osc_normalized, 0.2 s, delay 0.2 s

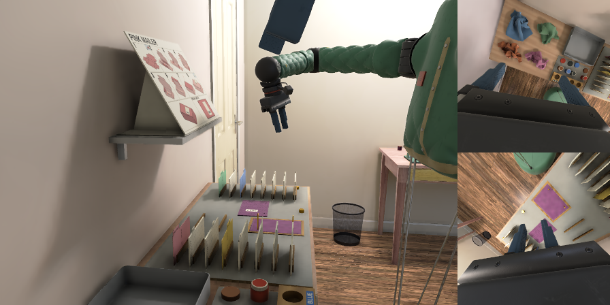R 529 -270 388, -24 -8 -97, 62 75 -22, 30. L 586 761 605, 36 2 -93, 4 -100 0, 110. Base. Camera 599 1050 573, 9 -97 -21, -100 -9 -1

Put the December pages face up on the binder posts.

[-0.059, -0.244, -0.156, 0.082, 0.002, -0.165, 0.45, 0.000, 0.003, -0.002, 0.000, 0.000, 0.000, -1.00, 0.000, 0.000, 0.000]
